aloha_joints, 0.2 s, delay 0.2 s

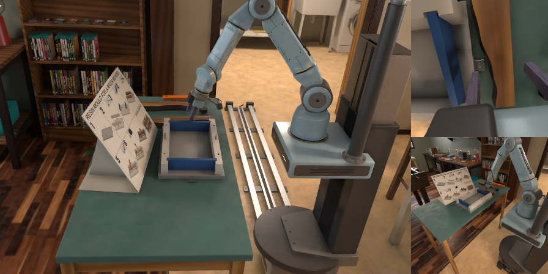R joints 11 32 2 122 30 10 -50, 541 -61 854, 32 5 -94, 12 -99 -1, 72. Torso joints 478. Base. Camera 598 1338 1555, -7 -87 -49, -100 6 5
[0.199, 0.566, 0.042, 2.130, 0.517, 0.173, -0.876, 0.99, 0.478, 0.000, 0.000, 0.000]

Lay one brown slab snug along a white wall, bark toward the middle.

[0.252, 0.643, 0.093, 2.104, 0.534, 0.109, -0.881, 0.80, 0.478, 0.000, 0.000, 0.000]
